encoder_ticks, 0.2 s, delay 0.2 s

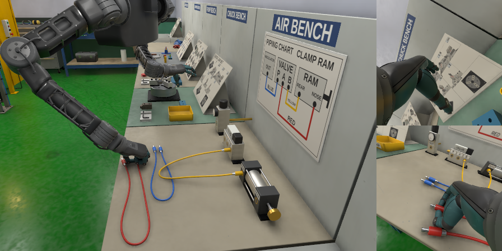R joints -53 55 3 105 105 -31 -63, 205 -358 847, -17 26 -95, 83 56 0, 5, tips 18 30 107, 18 58 108, 6 43 74, -10 40 66. L joints -53 24 -41 132 84 92 -102, 171 260 1023, 25 65 -71, -75 -34 -57, 96, tips 15 12 123, 21 -106 124, 4 -106 125, -13 -107 122. Torso joints 536. Base. Camera 710 -1111 1445, -32 84 -44, 93 36 1
1444,2674,2087,3239,3248,1695,1334,5,18,30,107,18,58,108,6,43,74,-10,40,66,1443,2318,1587,3550,3000,3093,884,96,15,12,123,21,-106,124,4,-106,125,-13,-107,122,536,0,0,2048

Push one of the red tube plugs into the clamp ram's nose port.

1443,2674,2088,3239,3248,1694,1333,0,20,51,95,23,39,94,6,43,71,-10,40,64,1443,2318,1587,3550,3000,3093,884,96,15,12,123,21,-106,124,4,-106,125,-13,-107,122,536,0,0,2048
